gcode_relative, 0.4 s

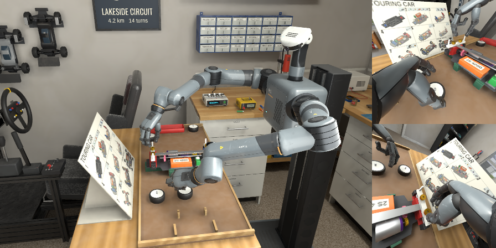R 705 40 142, 0 0 -100, 70 72 0, 31, tips 17 23 124, 26 70 124, 6 70 124, -13 40 66. L 578 267 71, -13 -56 -82, -98 22 0, 78, tips 17 1 123, 28 -94 125, 6 -94 125, -13 -40 66. Base. Camera 669 1166 737, -10 -91 -41, -99 10 1

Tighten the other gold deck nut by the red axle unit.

T1 G91 G1 X0.4 Y-0.9 Z-4.8 A0.0 B0.0 C0.2 S31.2
T2 G91 G1 X0.0 Y0.0 Z0.0 A0.0 B0.0 C0.0 S78.2
